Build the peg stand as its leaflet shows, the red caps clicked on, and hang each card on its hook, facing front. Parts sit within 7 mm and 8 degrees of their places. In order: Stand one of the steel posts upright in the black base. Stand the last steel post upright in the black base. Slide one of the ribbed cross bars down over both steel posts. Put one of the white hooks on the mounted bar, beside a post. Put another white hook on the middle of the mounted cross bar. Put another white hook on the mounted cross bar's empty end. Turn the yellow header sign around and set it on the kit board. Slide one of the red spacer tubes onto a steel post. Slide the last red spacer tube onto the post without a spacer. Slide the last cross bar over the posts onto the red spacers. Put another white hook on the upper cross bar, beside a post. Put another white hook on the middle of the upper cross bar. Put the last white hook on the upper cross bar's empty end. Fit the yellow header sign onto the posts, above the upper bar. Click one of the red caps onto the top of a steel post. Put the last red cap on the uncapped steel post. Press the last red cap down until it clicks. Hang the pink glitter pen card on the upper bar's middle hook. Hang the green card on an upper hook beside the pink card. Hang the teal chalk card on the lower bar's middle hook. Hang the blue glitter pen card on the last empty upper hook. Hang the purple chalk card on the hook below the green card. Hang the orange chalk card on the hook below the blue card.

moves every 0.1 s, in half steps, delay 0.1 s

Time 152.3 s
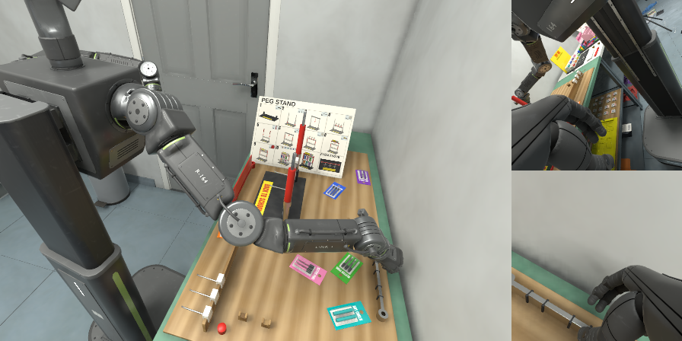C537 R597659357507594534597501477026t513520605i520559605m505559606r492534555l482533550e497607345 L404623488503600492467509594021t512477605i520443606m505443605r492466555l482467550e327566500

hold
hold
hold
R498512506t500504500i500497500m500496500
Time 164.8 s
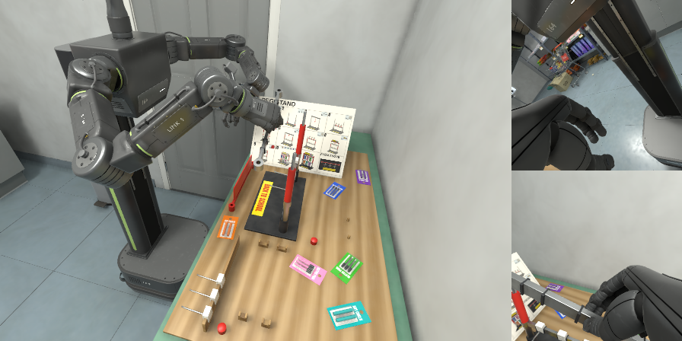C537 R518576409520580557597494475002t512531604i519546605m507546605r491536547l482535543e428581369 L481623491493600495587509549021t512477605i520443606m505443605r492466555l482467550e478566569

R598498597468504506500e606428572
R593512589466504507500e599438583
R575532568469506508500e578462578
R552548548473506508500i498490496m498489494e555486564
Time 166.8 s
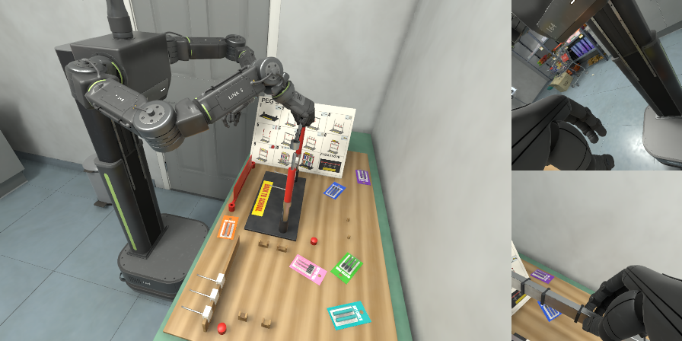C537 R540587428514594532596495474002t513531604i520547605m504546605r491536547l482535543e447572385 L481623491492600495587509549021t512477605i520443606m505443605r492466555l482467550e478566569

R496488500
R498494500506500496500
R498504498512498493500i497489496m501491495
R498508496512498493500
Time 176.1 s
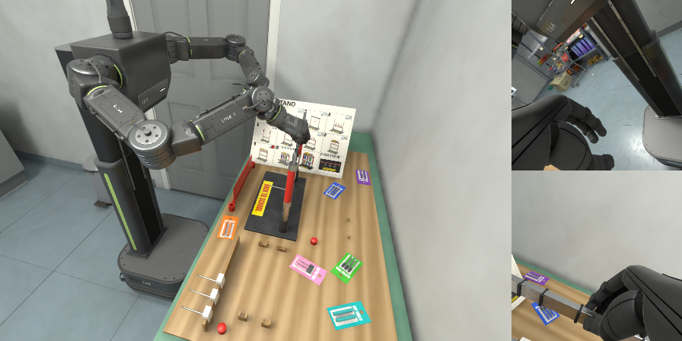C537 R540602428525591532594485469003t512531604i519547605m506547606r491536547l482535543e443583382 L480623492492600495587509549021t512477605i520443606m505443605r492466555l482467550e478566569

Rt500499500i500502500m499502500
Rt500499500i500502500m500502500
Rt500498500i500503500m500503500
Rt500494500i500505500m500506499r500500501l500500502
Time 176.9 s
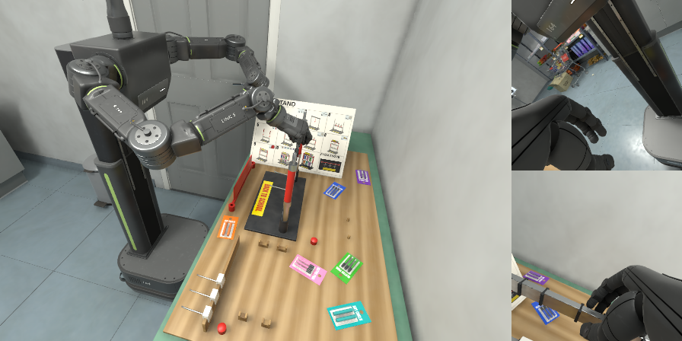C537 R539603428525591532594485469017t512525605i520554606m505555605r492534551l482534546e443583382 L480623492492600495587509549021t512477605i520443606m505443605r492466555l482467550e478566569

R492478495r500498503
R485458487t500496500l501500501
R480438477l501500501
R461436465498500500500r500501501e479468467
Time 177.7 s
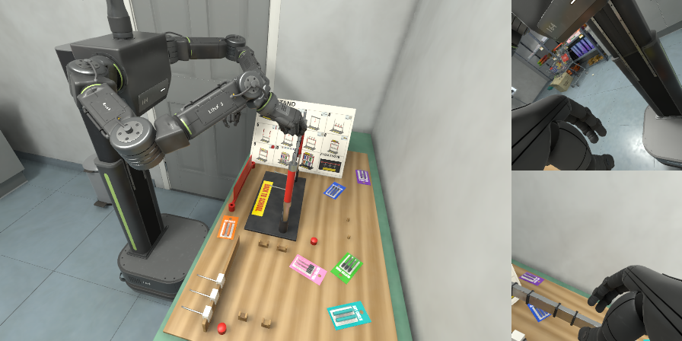C537 R528591418525592530594484470027t512519605i520559606m505560605r492534555l482533550e432578370 L481623492492600495587509549021t512477605i520443606m505443605r492466555l482467550e478566569

R407538413492494505500
R415546408490494507500
R421552408490496507500
R426554403490496507500
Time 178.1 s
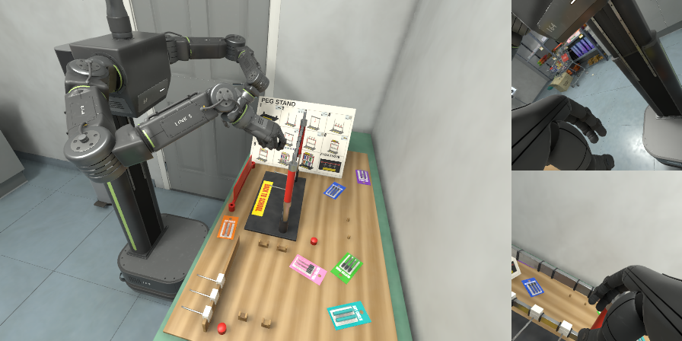C537 R514596405522594527595485474029t512519605i520560606m505560606r492534555l482533550e418578362 L480623491492600495587509549021t512477605i520443606m505443605r492466555l482467550e478566569

R432556401490498507500
R436556401491498509500
R442558400489498509500
R446560400489500509500
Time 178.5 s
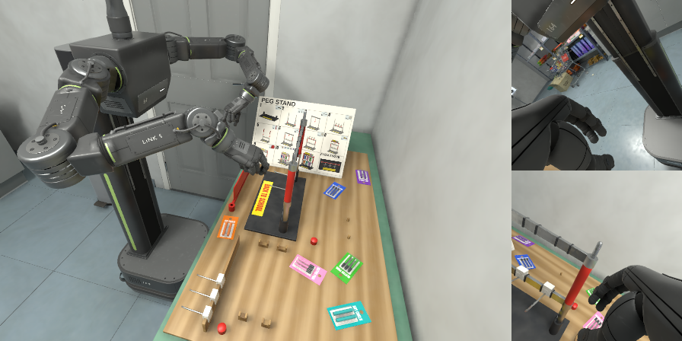C537 R501607386518596521596487476029t512519605i520560606m505561606r492534555l482533550e398576356 L480623491492600495587509549021t512477605i520443606m505443605r492466555l482467550e478566569

R450562398487500509500
R452566397487502509500
R454570399487502509500
R458574403487502509500
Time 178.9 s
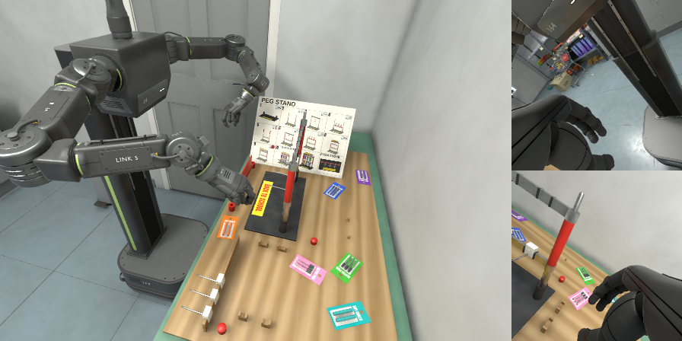C537 R493619368513598514597491477029t512519605i520560606m505561606r492534555l482533550e389574355 L480623491492600495587509549021t512477605i520443606m505443605r492466555l482467550e478566569

R463578407485502509500
R465584412485502511500
R468590420485504511500
R475592434489504509500
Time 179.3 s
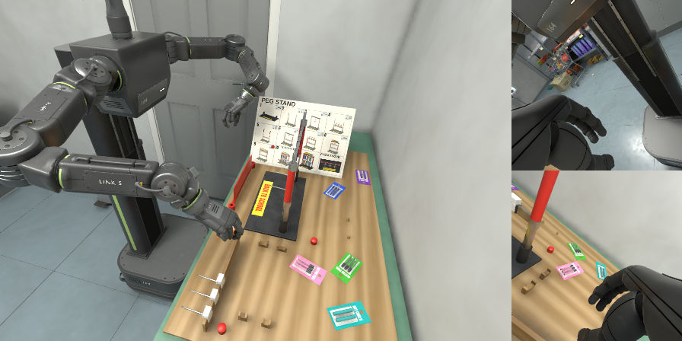C537 R487633352507600506597495477029t512519605i520560606m505561606r492534555l482533550e387575355 L480623491493600495587509549021t512477605i520443606m505443605r492466555l482467550e478566569

R482586453490502507500e518522505
R488574471492502505500
R493556486
R496538496496502502500
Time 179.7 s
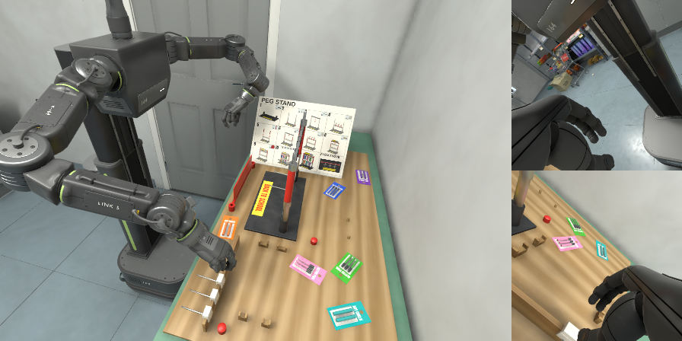C537 R484647343503600501597497475029t512519605i520560606m505561606r492534555l482533550e390579356 L480623491493600495587509549021t512477605i520443606m505443605r492466555l482467550e478566569

hold
hold
R498500502498500500500
hold
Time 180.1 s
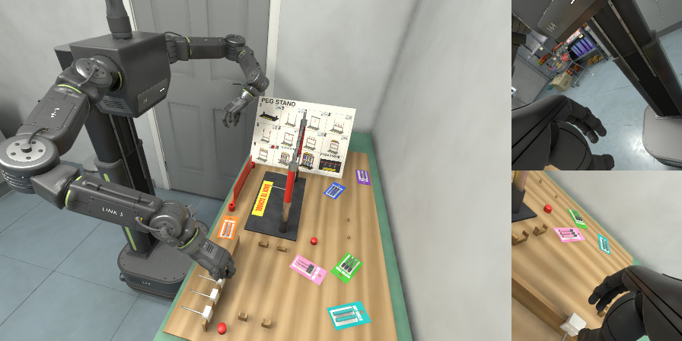C537 R484651343502600500597498475029t512519605i520560606m505561606r492534555l482533550e390580356 L480623491492600495587509549021t512477605i520443606m505443605r492466555l482467550e478566569

hold
R500514502500500498500t500502500i500499500m500499500
R500528502t501506499i500496499m500497499
R500538502t500502500i500498500m500498500
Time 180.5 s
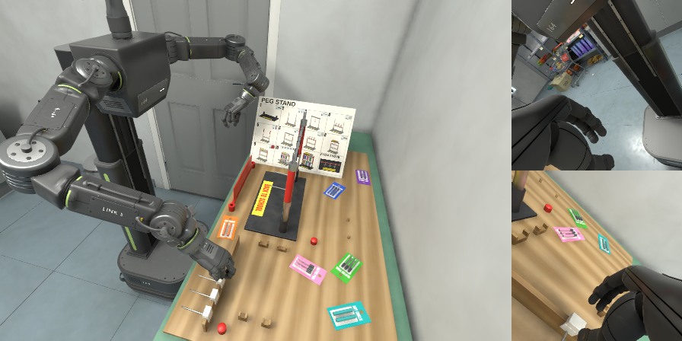C537 R484652343503600500597497475028t512519605i520560606m505560605r492534555l482533550e391581356 L480623491493600495587509549021t512477605i520443606m505443605r492466555l482467550e478566569

R500536504498500498500
R498528502
R498522504t500499500
hold
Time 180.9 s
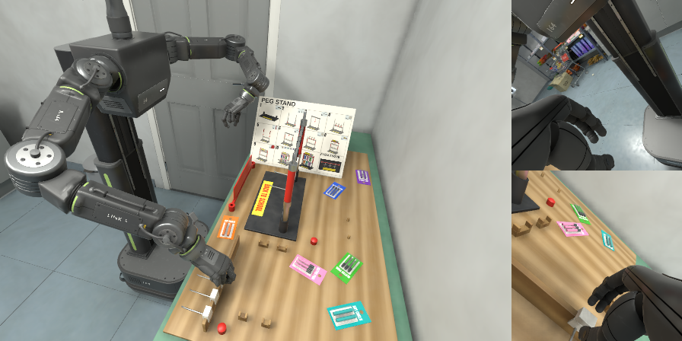C537 R484658343503600499597497475025t512521605i520558606m505558605r492534555l482533550e392584357 L480623491492600495587509549021t512477605i520443606m505443605r492466555l482467550e478566569

R500504502
hold
Rt500503500i500496500m500497500
Rt500505500i500494500m500495500
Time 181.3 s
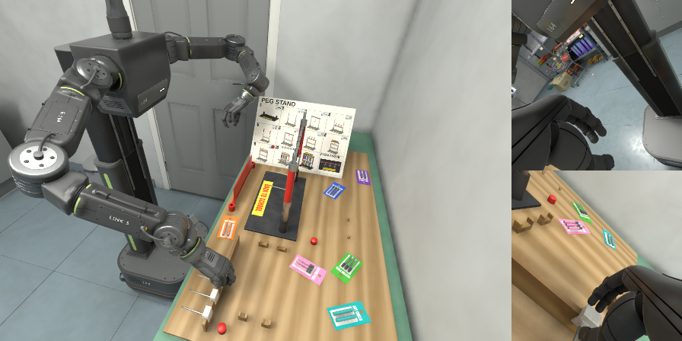C537 R484660343503600499597496475025t512521604i520558606m505558605r492534555l482533550e393584357 L480623491492600495587509549021t512477605i520443606m505443605r492466555l482467550e478566569

Ri500494500m500494500
Rt500504500i500494500m500494500
Rt500504500i500494500m500494500
Rt500504500i500493500m500494500
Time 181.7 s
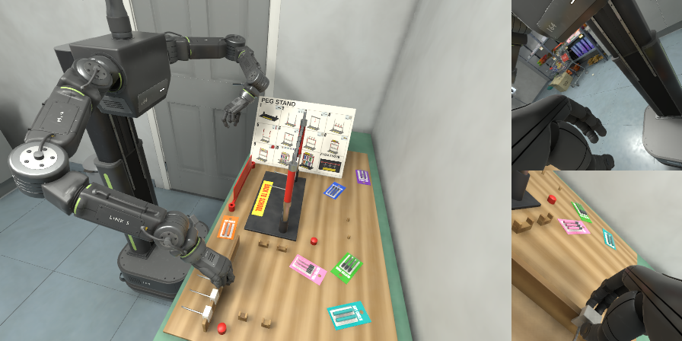C537 R484660343504600499597496475013t513526604i520551606m505552606r492534555l482533550e393584357 L480623491492600495587509549021t512477605i520443606m505443605r492466555l482467550e478566569

Rt500501500i500497499m500498499
Rt501507498i499495498m500496498r500500499
Rt502514495i498493496m500494496r500500497l500500498
Rt502517494i498491496m499492496l501500498
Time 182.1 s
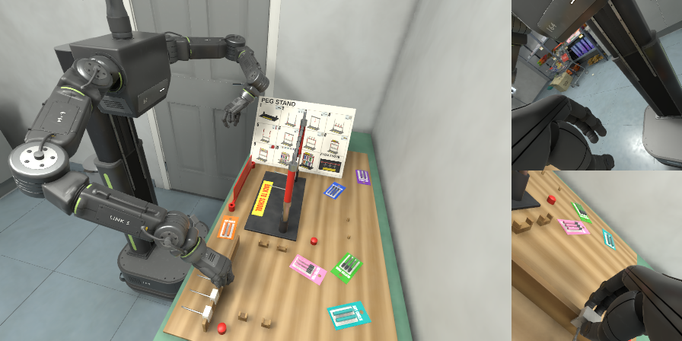C537 R484660343504600499597496475011t513526605i520550606m505550606r492534555l482533550e393584357 L480623491492600495587509549021t512477605i520443606m505443605r492466555l482467550e478566569

Rm499492496
Rt501515495r500500498l501500498
Rr500500498
Rr500500498l500500498
hold
Rr500500498l500500498
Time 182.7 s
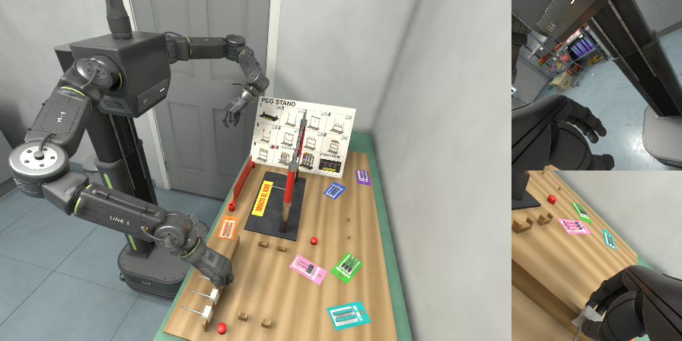C537 R484660343504600499597496475009t512528604i520550605m505550605r492533550l482533545e393584357 L480623491492600495587509549021t512477605i520443606m505443605r492466555l482467550e478566569

hold
R496490502
R496474502r500501498l500501499
R498450502502498498500
R500426502505496492500
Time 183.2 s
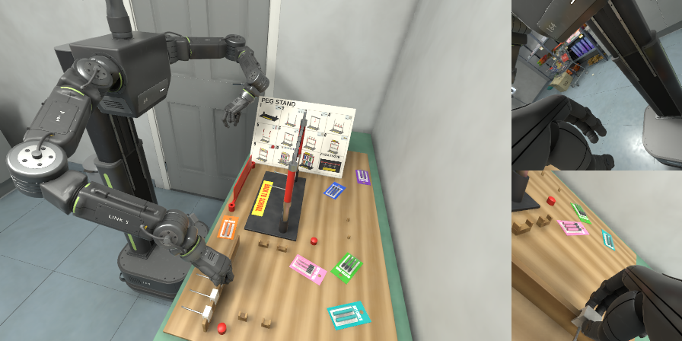C537 R484656343504600499597496475009t512528604i520550605m505550605r492534548l482534544e392582357 L480623491492600495587509549021t512477605i520443606m505443605r492466555l482467550e478566569

R506406506511490485500
R515392509516484477500r500501499l500501499
R527386514522480470500
R540388519524478468500
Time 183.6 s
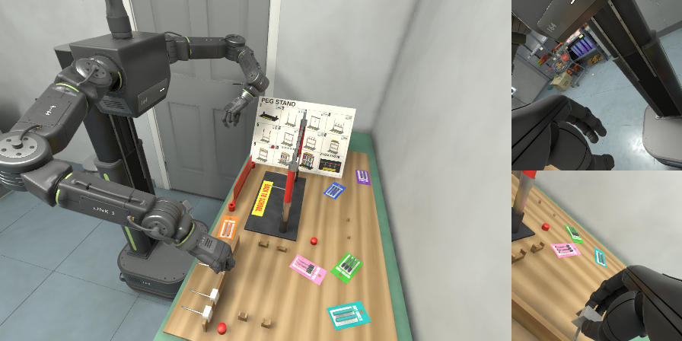C537 R486642344513599506597489480009t512528604i520550605m505550605r492535547l482535543e388578355 L480623491492600495587509549021t512477605i520443606m505443605r492466555l482467550e478566569

R550392526525478466500
R558396530525478464500
R563398535525480464500
R569400541525480464500
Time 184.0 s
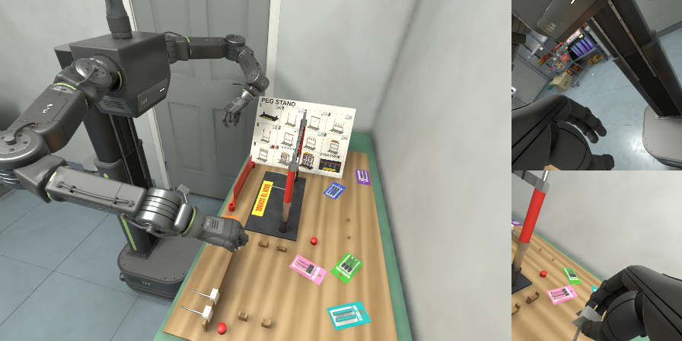C537 R495624348529593523596472490009t512528604i520550605m505550605r492535547l482535543e388576355 L480623491492600495587509549021t512477605i520443606m505443605r492466555l482467550e478566569

R574402545523482466500e551524510
R576404548524484468500e561522511
R578406552520488470500
R579408556518490475500
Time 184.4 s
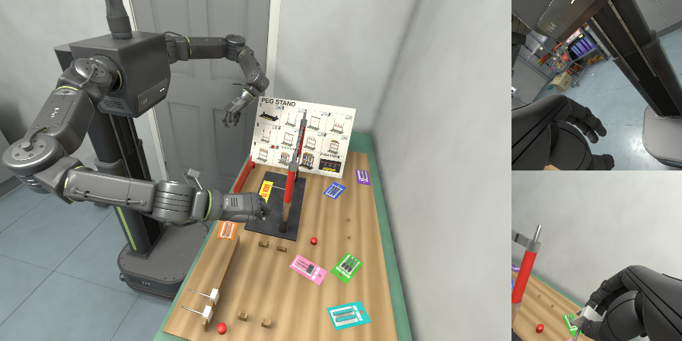C537 R510605357544580541588454495009t512528604i520550605m505550605r492535547l482535543e398581357 L480623491493600495587509549021t512477605i520443606m505443605r492466555l482467550e478566569

R579410560514494477500
R577410564511498481500
R575412568507502483500
R574412575501506488500
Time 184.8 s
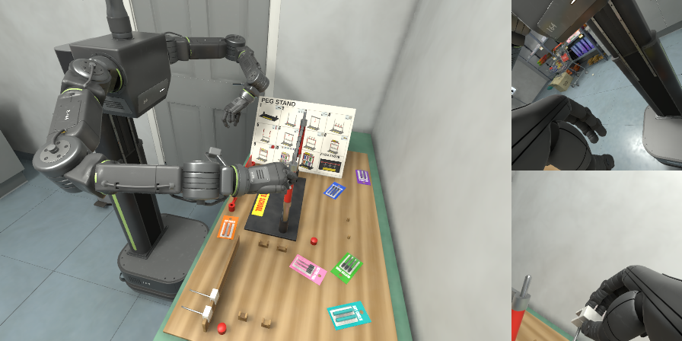C537 R524590367552571547583444493009t512528604i520550605m505550605r492535547l482535543e410581360 L480623491493600495587509549021t512477605i520443606m505443605r492466555l482467550e478566569

R572414579497510492500
R571414583492514497500e561436515
R567416589488518503500e564422519
R561418596483520507500
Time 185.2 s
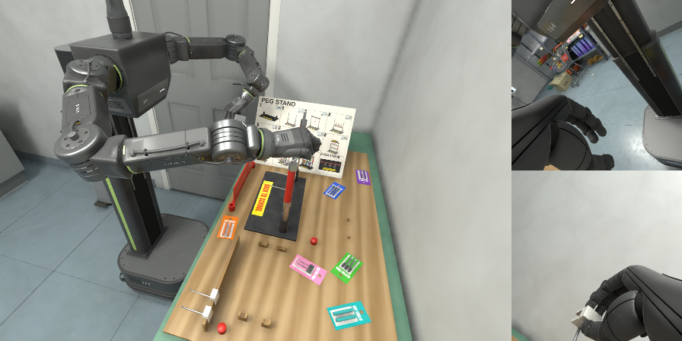C537 R537576381556572542581442490009t512528604i520550605m505550605r492535547l482535543e420572363 L480623491492600495587509549021t512477605i520443606m505443605r492466555l482467550e478566569

R556420600479524510500
R552422604473528512500
R546426609469532514500
R539430613467534517500
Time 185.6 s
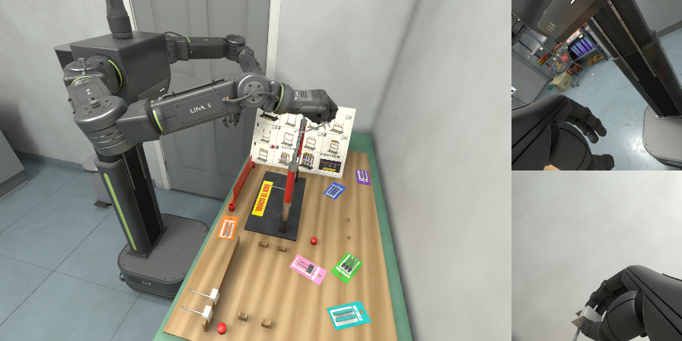C537 R547564398555580523584447486009t512528604i520550605m505550605r492535547l482535543e433560370 L480623491492600495587509549021t512477605i520443606m505443605r492466555l482467550e478566569

R527440618467532517500e581432586
R516450627469530516500
R504466632471526516500
R490484635475522514500
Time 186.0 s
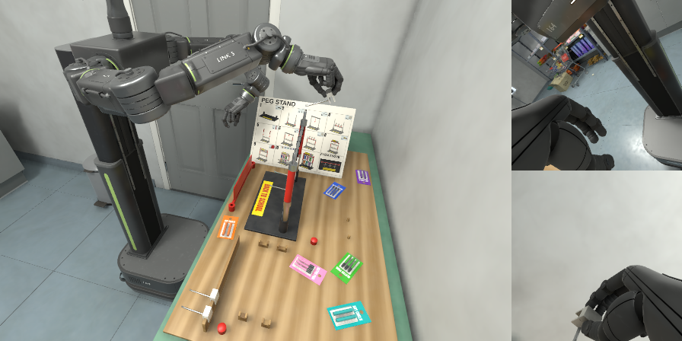C537 R551556415550587502585452481009t512528604i520550605m505550605r492535547l482535543e443551381 L481623491492600495587509549021t512477605i520443606m505443605r492466555l482467550e478566569

R478512630483516509500
R467538619490510505500e535494560
R462568601e523510536
R462590583e516510525
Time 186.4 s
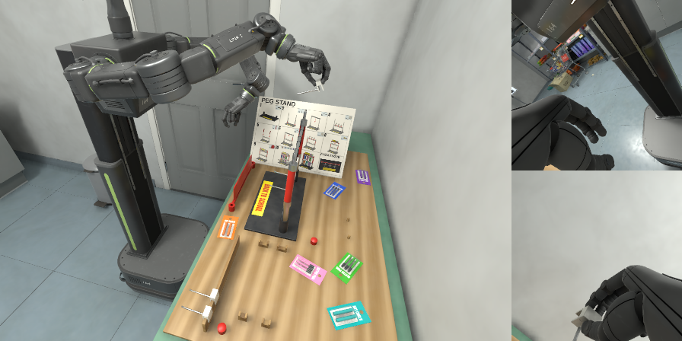C537 R546560438545589489586454478009t512528604i520550605m505550605r492535547l482535543e452546396 L481623492492600495587509549021t512477605i520443606m505443605r492466555l482467550e478566569

R467608563e513522515
R473618544e513538509
R480616528e510550503
R485606515e510554503
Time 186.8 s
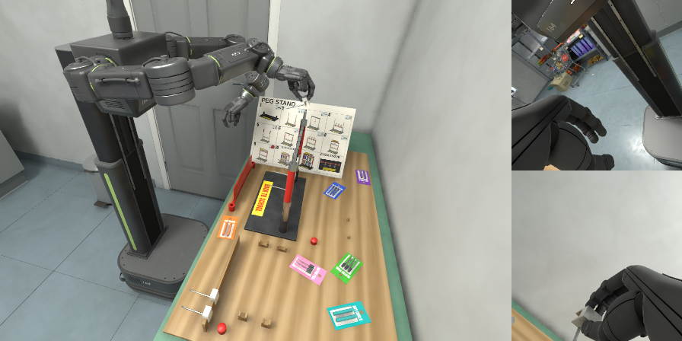C537 R542577447545589488586454477009t512528604i520550605m505550605r492535547l482535543e454549397 L480623492492600495587509549021t512477605i520443606m505443605r492466555l482467550e478566569

R490584507e506544502
R494564502
R496540500
R496522500
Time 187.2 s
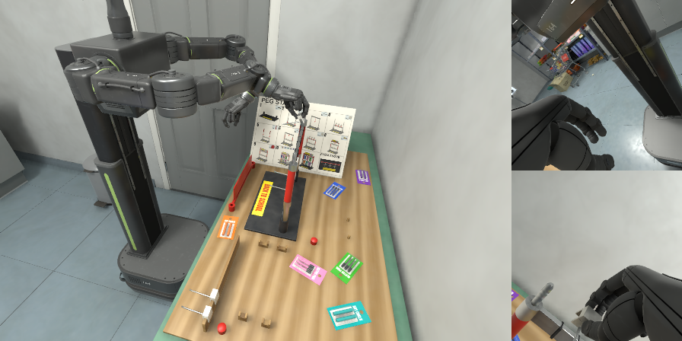C537 R541591449544589489586454478009t512528604i520550605m505550605r492535547l482535543e455557398 L481623492492600495587509549021t512477605i520443606m505443605r492466555l482467550e478566569

hold
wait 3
Rt502516494m500493497r499501500
hold
R496496496
